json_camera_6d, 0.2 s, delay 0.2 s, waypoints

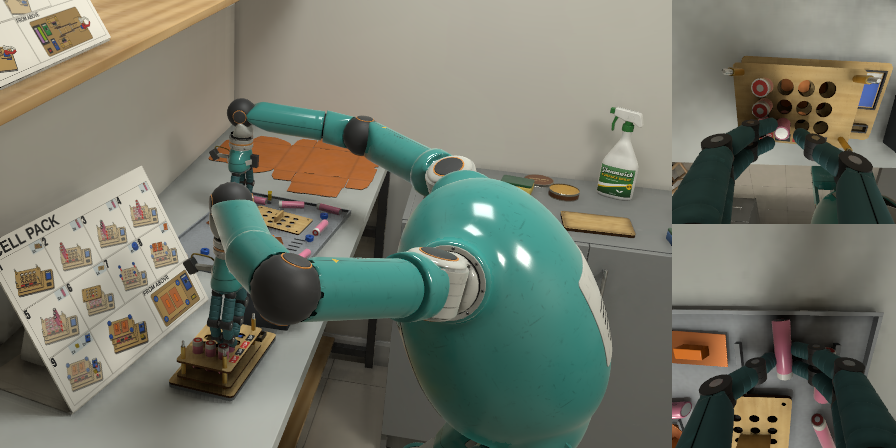R -245 -56 2120, -7 91 41, 26 -38 89, 13, tips 0 -16 145, 12 14 147, -12 15 146. L -181 188 1432, -5 94 34, 28 -31 91, 18, tips 0 19 145, 12 -15 146, -12 -17 146. Base. Camera 858, 6 -91 -41
{"right": {"position": [-0.245, -0.056, 2.120], "rotation": [-0.963, -0.171, 0.210, 0.262, -0.381, 0.887], "gripper": 0.013, "thumb": [0.000, -0.016, 0.145], "index": [0.012, 0.014, 0.147], "middle": [-0.012, 0.015, 0.146]}, "left": {"position": [-0.181, 0.188, 1.432], "rotation": [-0.959, -0.139, 0.246, 0.278, -0.309, 0.909], "gripper": 0.018, "thumb": [0.000, 0.019, 0.145], "index": [0.012, -0.015, 0.146], "middle": [-0.012, -0.017, 0.146]}, "base": [0.000, 0.000, 0.000]}

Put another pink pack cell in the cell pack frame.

{"right": {"position": [-0.245, -0.056, 2.119], "rotation": [-0.962, -0.171, 0.211, 0.262, -0.381, 0.887], "gripper": 0.001, "thumb": [0.000, -0.005, 0.141], "index": [0.012, 0.006, 0.143], "middle": [-0.012, 0.008, 0.144]}, "left": {"position": [-0.180, 0.170, 1.424], "rotation": [-0.959, -0.152, 0.240, 0.277, -0.311, 0.909], "gripper": 0.022, "thumb": [0.000, 0.019, 0.145], "index": [0.012, -0.018, 0.147], "middle": [-0.012, -0.019, 0.147]}, "base": [0.000, -0.001, 0.000]}
